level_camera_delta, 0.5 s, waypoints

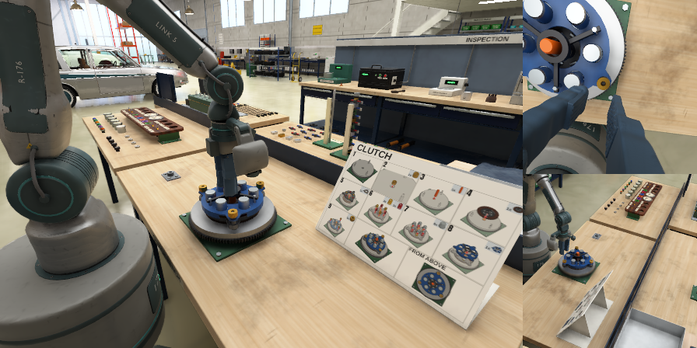R -80 315 589, 0 100 0, 47 0 -88, 30. Base. Camera 494, 0 42 91, 100 1 0

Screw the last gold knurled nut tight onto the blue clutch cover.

R491448494500500500530 B500500500
